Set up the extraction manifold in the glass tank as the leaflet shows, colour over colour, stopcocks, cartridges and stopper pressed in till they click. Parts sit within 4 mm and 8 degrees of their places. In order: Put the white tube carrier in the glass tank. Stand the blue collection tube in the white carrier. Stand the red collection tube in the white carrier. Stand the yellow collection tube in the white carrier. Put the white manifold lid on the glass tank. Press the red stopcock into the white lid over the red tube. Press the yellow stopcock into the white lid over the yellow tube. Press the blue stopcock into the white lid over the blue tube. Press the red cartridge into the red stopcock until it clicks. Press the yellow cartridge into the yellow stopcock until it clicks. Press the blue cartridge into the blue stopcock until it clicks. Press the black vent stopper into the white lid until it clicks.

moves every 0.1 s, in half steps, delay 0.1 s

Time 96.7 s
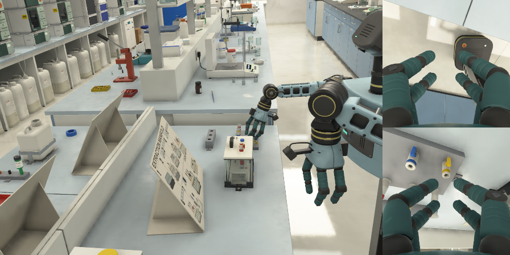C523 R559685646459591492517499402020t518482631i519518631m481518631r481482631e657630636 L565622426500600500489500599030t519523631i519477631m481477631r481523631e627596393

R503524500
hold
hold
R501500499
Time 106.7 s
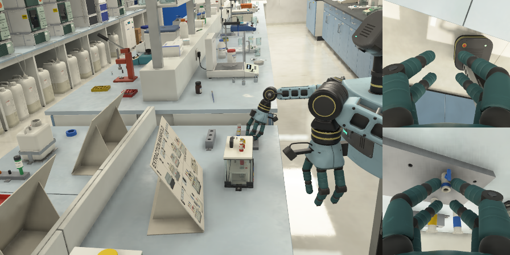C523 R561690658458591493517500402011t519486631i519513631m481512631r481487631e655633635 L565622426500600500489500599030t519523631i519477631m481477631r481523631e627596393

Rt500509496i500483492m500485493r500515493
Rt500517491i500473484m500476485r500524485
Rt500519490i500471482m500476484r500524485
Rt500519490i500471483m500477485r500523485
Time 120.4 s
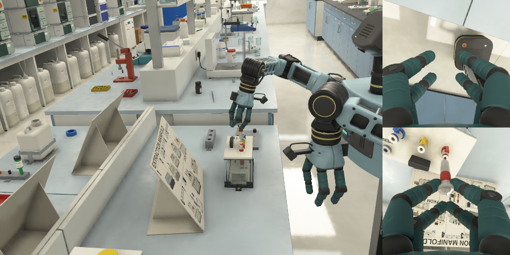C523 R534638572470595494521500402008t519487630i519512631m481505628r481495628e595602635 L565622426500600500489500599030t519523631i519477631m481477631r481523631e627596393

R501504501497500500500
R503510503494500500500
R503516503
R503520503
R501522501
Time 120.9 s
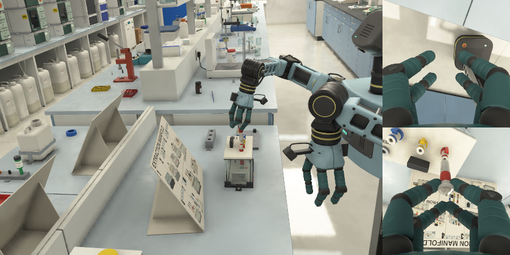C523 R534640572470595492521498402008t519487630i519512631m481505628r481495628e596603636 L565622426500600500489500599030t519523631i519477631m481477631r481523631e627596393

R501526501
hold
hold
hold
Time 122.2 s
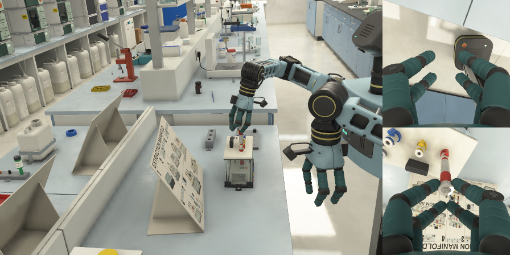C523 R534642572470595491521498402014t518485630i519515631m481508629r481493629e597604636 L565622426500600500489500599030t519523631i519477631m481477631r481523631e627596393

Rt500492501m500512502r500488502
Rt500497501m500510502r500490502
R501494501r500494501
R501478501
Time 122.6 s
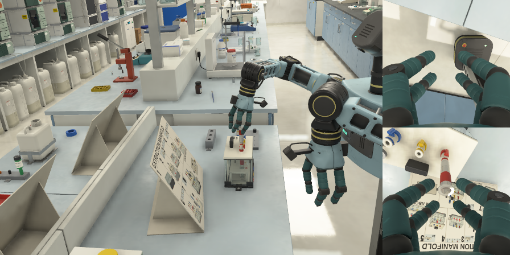C523 R534642572470595491521497402028t518477631i519522631m481519630r481481631e597604636 L565622426500600500489500599030t519523631i519477631m481477631r481523631e627596393

R501456501m500502500
R503428503
R503410508m500499500
R507422538t500501500i500499500m500500501
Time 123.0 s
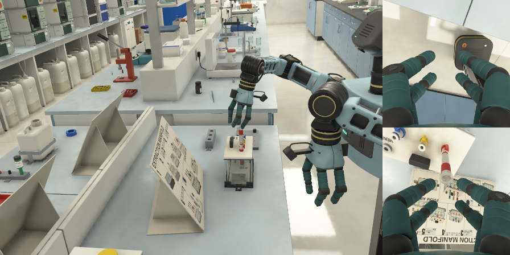C523 R534634573470595491521497402028t518478631i519522631m481521631r481479631e596603636 L565622426500600500489500599030t519523631i519477631m481477631r481523631e627596393

R508450569500502500500
R512494598500504500500
R513528615
R513550621503504500500
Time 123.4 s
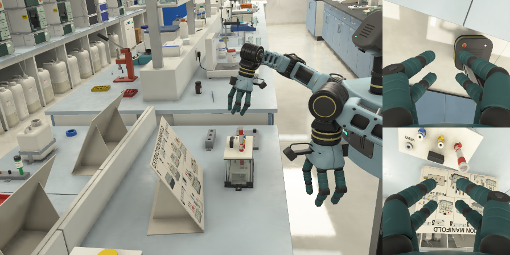C523 R535627584470595491520497402026t518479631i519521631m481521632r481479631e600603638 L565622426500600500489500599030t519523631i519477631m481477631r481523631e627596393

R513556624503504500500m500500499
R515558622503506500500
R515560622503506500500
R515560622e568540507
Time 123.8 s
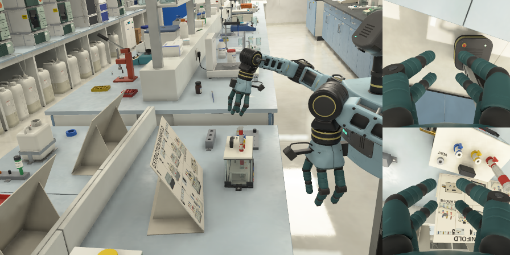C523 R537636604470595492518497402026t518479631i519521631m481521631r481479631e614611643 L565622426500600500489500599030t519523631i519477631m481477631r481523631e627596393

R513560624503504500500e561538503
R513560624503504500500e552536501
R513560624503506500500
R515560622
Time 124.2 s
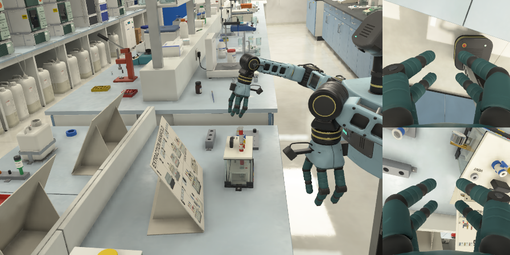C523 R538646625470595493516498401026t518479631i519521631m481521631r481479631e625618644 L565622426500600500489500599030t519523631i519477631m481477631r481523631e627596393

R515558622504506501500
R515558622
R513560621504506501500
R513566613e510510498
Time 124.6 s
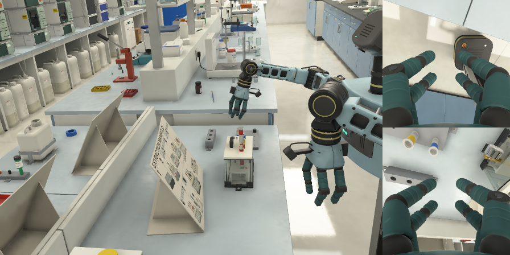C523 R540656645469595495513499401026t518479631i519521631m481521631r481479631e631621644 L565622426500600500489500599030t519523631i519477631m481477631r481523631e627596393

R512574598503504500500
R508582566
R505584537
R502574513
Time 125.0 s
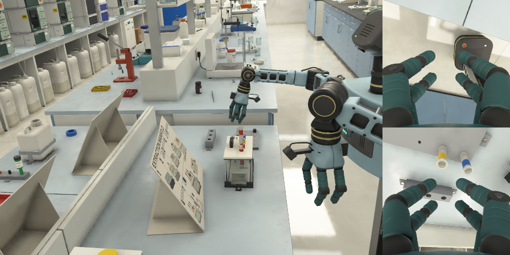C523 R542669661470595495511499401026t518479631i519521631m481521631r481479631e632622644 L565622426500600500489500599030t519523631i519477631m481477631r481523631e627596393

R503558503
R501544499501502501500
R501536499
R501524499
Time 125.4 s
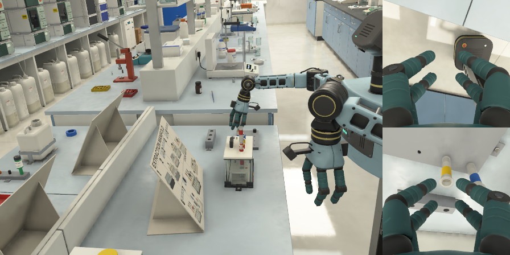C523 R542679662470595496511500401026t518479631i519521631m481521631r481479631e632622644 L565622426500600500489500599030t519523631i519477631m481477631r481523631e627596393

hold
hold
hold
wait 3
R501498499
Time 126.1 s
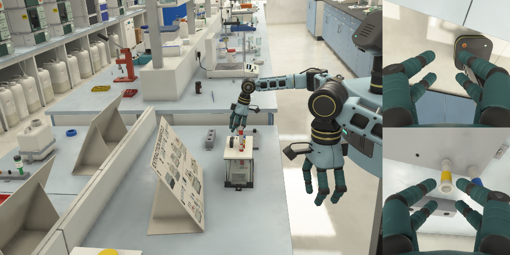C523 R542681662469595497510500401026t518479631i519521631m481521631r481479631e632622644 L565622426500600500489500599030t519523631i519477631m481477631r481523631e627596393

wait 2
Rt500505500i500496500m500496500r500504500
hold
Rt500505500i500496500r500504500
Rt500505500i500496500m500496500r500504500
Rt500505500i500496500m500496500r500504500
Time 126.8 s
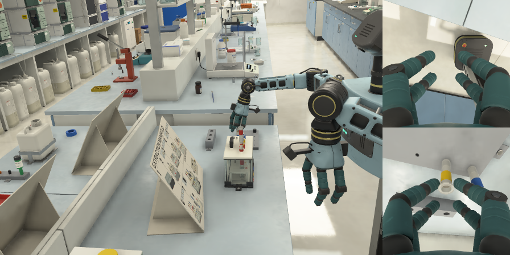C523 R542681662469595497510500401017t518484631i519517631m481518631r481482631e632622644 L565622426500600500489500599030t519523631i519477631m481477631r481523631e627596393

Rt500505500i500496500m500496500r500504500
Rt501500500i500501500m500496500r500504500
Rt500499500m500496501r500504501
Rm500496501r500504501
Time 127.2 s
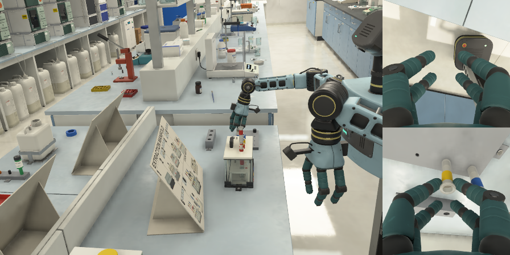C523 R542681662469595497510500401014t519487631i519517631m481513631r481487631e632622644 L565622426500600500489500599030t519523631i519477631m481477631r481523631e627596393

Rt500510496i500486495m500489495r500511495
Rt500520491i500472487m500476486r500524486
Rt500526486i500463478m500469478r500531478
Rm500473481r500527481
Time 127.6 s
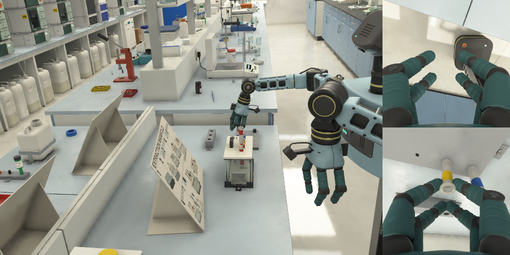C523 R542681662469595497510500401009t519489630i519515630m481505628r481495628e632622644 L565622426500600500489500599030t519523631i519477631m481477631r481523631e627596393

hold
R501488499m500474482
R501470499
R503444497e504508498
R502420494
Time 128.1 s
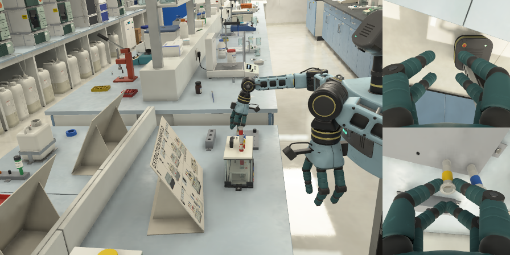C523 R542679662469595497510500401008t519490630i519514630m481505628r481495628e632622644 L565622426500600500489500599030t519523631i519477631m481477631r481523631e627596393

R500406479
R499404456500498500500
R496410429500496500500
R494422407
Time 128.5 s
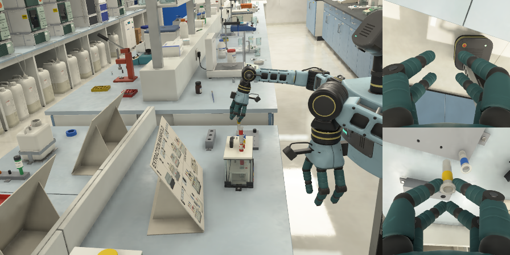C523 R541664657469595497511500401008t519490630i519514630m481505628r481495628e633622644 L565622426500600500489500599030t519523631i519477631m481477631r481523631e627596393

R492430391500496500500
R491436383500494500500e479490503
R493438381e469490502
R493438381499494499500e460488502
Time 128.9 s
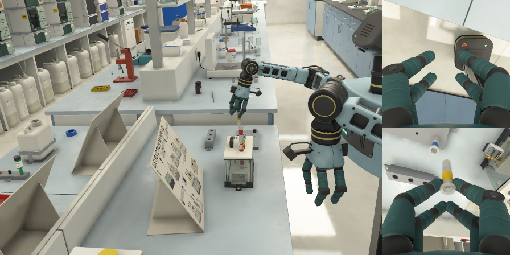C523 R540652640469595497513501401008t519490630i519514630m481505628r481495628e631621644 L565622426500600500489500599030t519523631i519477631m481477631r481523631e627596393

R493438381499494499500
R493438381499494499500
R493442379497494500500
R491448377497494500500
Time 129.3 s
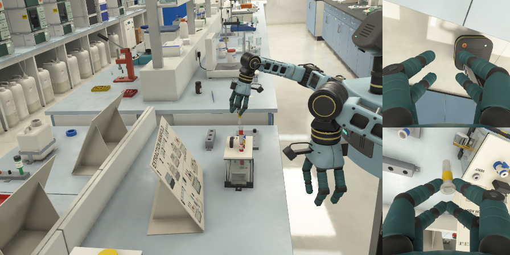C523 R539642621469595496516501401008t519490630i519514630m481505628r481495628e625618644 L565622426500600500489500599030t519523631i519477631m481477631r481523631e627596393

R492458373497494500500
R492470370
R493482371499494499500
R492492376
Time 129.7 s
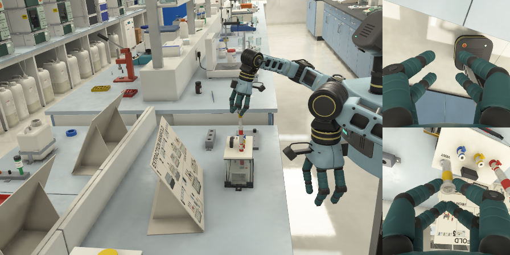C523 R537635600469595495518501402008t519490630i519514630m481505628r481495628e614612643 L565622426500600500489500599030t519523631i519477631m481477631r481523631e627596393

R494504398
R497516431499496501500
R501522463
hold
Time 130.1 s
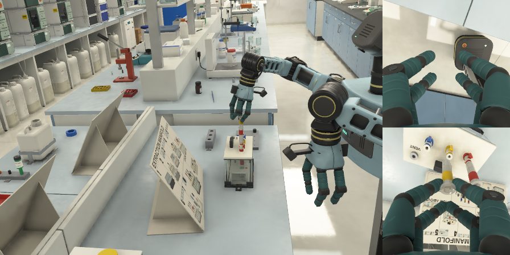C523 R536636584470595495520501402008t519490630i519514630m481505628r481495628e604607640 L565622426500600500489500599030t519523631i519477631m481477631r481523631e627596393

hold
hold
hold
R500504503496500499500
R500510506493500496500
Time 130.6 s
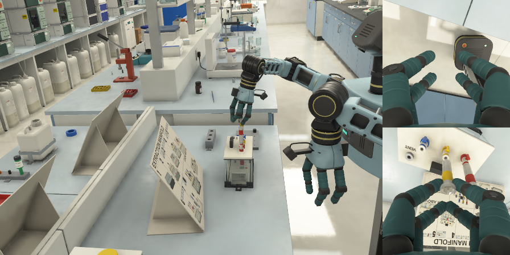C523 R536638583470595494521501402008t519490630i519514630m481505628r481495628e603607640 L565622426500600500489500599030t519523631i519477631m481477631r481523631e627596393

R500518506
R500522503
R500524503
R501526501
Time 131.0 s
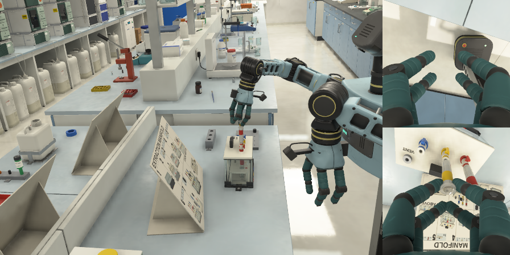C523 R535640584471595491521497402008t518490630i519514630m481505628r481495628e604608640 L565622426500600500489500599030t519523631i519477631m481477631r481523631e627596393

Rt500522488i500464477
hold
hold
R501512501
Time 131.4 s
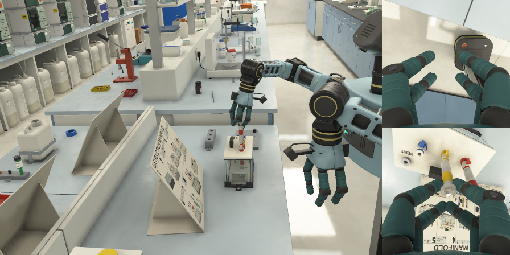C523 R535642584471595491521497402008t518490630i519515630m481505628r481495628e605608640 L565622426500600500489500599030t519523631i519477631m481477631r481523631e627596393

hold
hold
R500504503
R500500503t501517492i500471484m500480487r500521487
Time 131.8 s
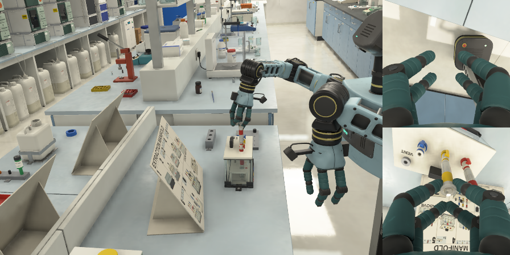C523 R536642584471595491521497402008t518490630i519515630m481505628r481495628e605609640 L565622426500600500489500599030t519523631i519477631m481477631r481523631e627596393

R500498503t500506497i500490496m500493496r500507496
Rt500499500i500501500m500501500r500499500
Rt500497500i500503500m500503500r500497500
R503500500t500495500i500505500m500505500r500495500
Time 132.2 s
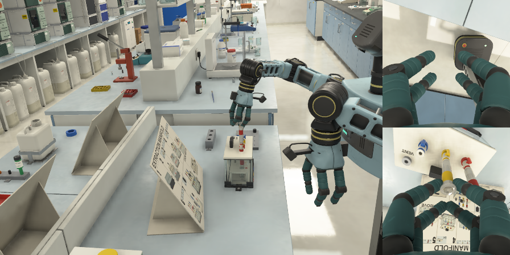C523 R535642584472595491521497402011t518489630i519516631m481506628r481494628e605608640 L565622426500600500489500599030t519523631i519477631m481477631r481523631e627596393

Rt500490500i500509500m500511501r500489501
Rm500512502r500488502
Rt500494501i500502500m500510502r500490502
R503496500
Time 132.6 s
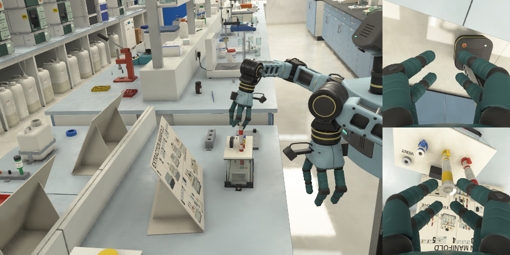C523 R535642584471595491521497402027t518480630i519524631m481515629r481485629e605609640 L565622426500600500489500599030t519523631i519477631m481477631r481523631e627596393

R503478500m500504501r500496501
R501456501
R501426501e488472492
R502412510t500501500m500499500r500501500
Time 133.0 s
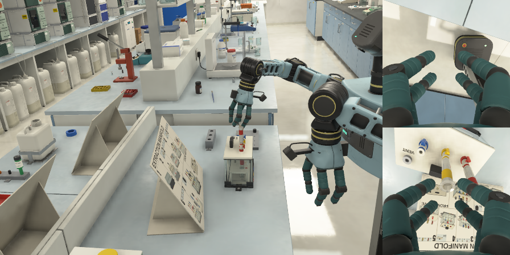C523 R535639584471595491521497402029t518478631i519523631m481521631r481479631e604608640 L565622426500600500489500599030t519523631i519477631m481477631r481523631e627596393

R505430537500502500500t500505499i500494499m500494499r500506499
R507464570500504500500t500501500i500500501m500500501r500501500
R509510599501506501500i500499500m500501500r500499500
R508546611501506501500
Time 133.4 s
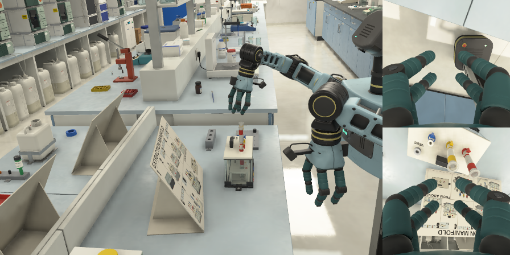C523 R536628589471595491520497402023t518481631i519520631m481519631r481481631e605605640 L565622426500600500489500599030t519523631i519477631m481477631r481523631e627596393

R510568616503506500500m500501500
R510576616503506500500
R511576614503506500500
R511576614504506501500
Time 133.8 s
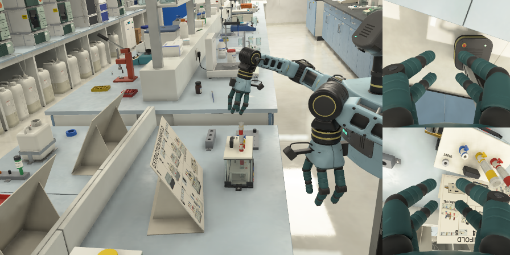C523 R537637608471595492517497402026t518479631i519521631m481521631r481479631e616613644 L565622426500600500489500599030t519523631i519477631m481477631r481523631e627596393

R511576614
R511576614504506501500e551528500
R510576616e544524499
R511578614501506501500e537520498
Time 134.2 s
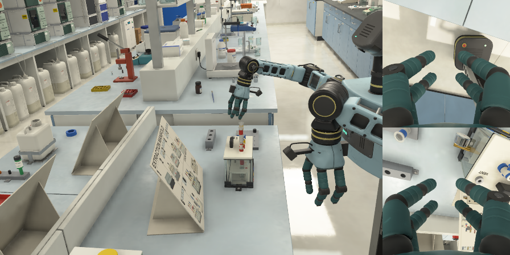C523 R538649627470595494515498401026t518479631i519521631m481521631r481479631e627618644 L565622426500600500489500599030t519523631i519477631m481477631r481523631e627596393

R511582606503506500500e527516497
R510586591504506501500
R507590562
R506590535
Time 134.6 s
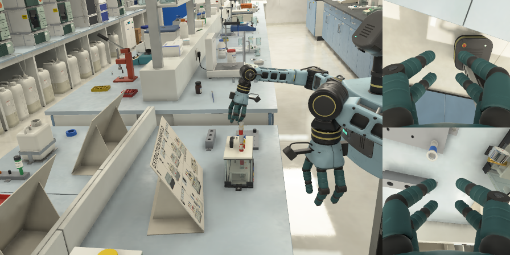C523 R539663645470595495512499401026t518479631i519521631m481521631r481479631e631621644 L565622426500600500489500599030t519523631i519477631m481477631r481523631e627596393

R505578512501502501500
R503560503
R501546499
R501536499
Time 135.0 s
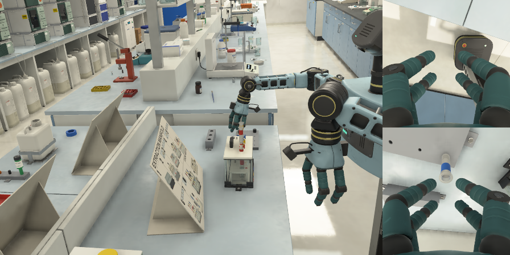C523 R540676649470595496510500401026t518479631i519521631m481521631r481479631e633622644 L565622426500600500489500599030t519523631i519477631m481477631r481523631e627596393

R501524499
hold
hold
R503500500
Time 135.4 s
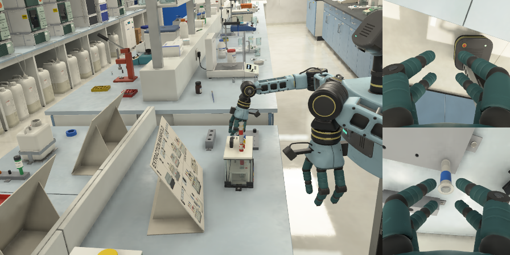C523 R540681649469595497510500401026t518479631i519521631m481521631r481479631e632621644 L565622426500600500489500599030t519523631i519477631m481477631r481523631e627596393

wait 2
Rt500505500i500496500m500495500r500504500
hold
Rt500505500i500496500m500495500r500504500
Rt500505500i500496500m500495500r500504500
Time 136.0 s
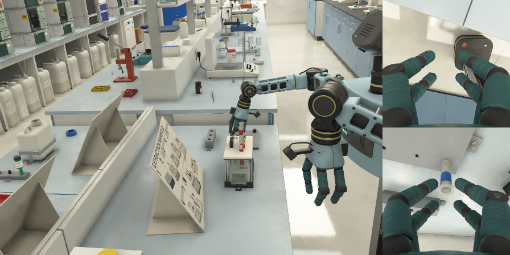C523 R540682649469595497510500401020t518483631i519518631m481518631r481481631e633621644 L565622426500600500489500599030t519523631i519477631m481477631r481523631e627596393

Rt500505500i500496500m500495500r500504500
Rt500505500i500496500m500495500r500504500
Rt501500500i500501500m500496500r500504500
Rm500497500r500504500
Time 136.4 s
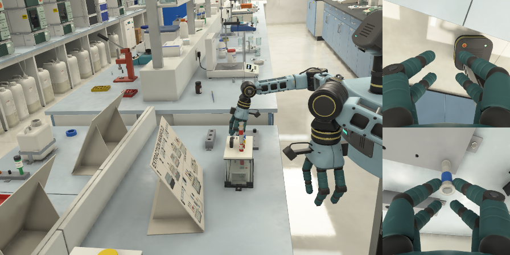C523 R540682649469595497510500401013t518487632i519516631m481513631r481486631e633621644 L565622426500600500489500599030t519523631i519477631m481477631r481523631e627596393

Rt500506498i500493498m500494498r500505498
Rt500516493i500478490m500481490r500518491
Rt500523488i500466481m500471481r500528482
Rt500524486i500464477m500472480r500528481
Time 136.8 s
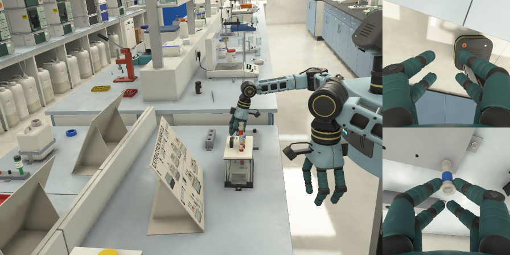C523 R540682649469595497510500401010t519489631i519515631m481505629r481492629e633621644 L565622426500600500489500599030t519523631i519477631m481477631r481523631e627596393

Ri500464477
hold
R501488499
R501468499t500522488e500504500
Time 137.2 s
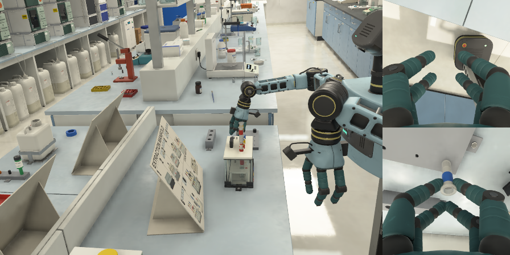C523 R540682649469595497510500401008t519490630i519515631m481504628r481494628e633621644 L565622426500600500489500599030t519523631i519477631m481477631r481523631e627596393

R501442490e500504500
R500418473500498500500e500502500
R498406448500496500500e494500500
R498404424500494500500
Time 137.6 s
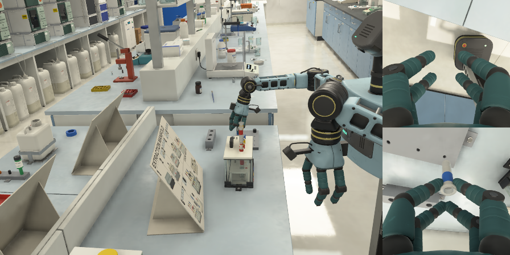C523 R540674648469595497510500401008t519490630i519515631m481504628r481494628e633622644 L565622426500600500489500599030t519523631i519477631m481477631r481523631e627596393

R498406405500494500500
R498408397500494500500
R498408394499494499500
R498408394499494499500
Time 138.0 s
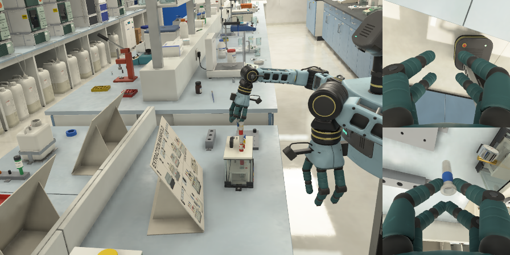C523 R539658634469595496513500401008t519490630i519515631m481504628r481494628e631621644 L565622426500600500489500599030t519523631i519477631m481477631r481523631e627596393

R498412391499492499500
R497420388499492499500
R497436383499492499500
R497458380
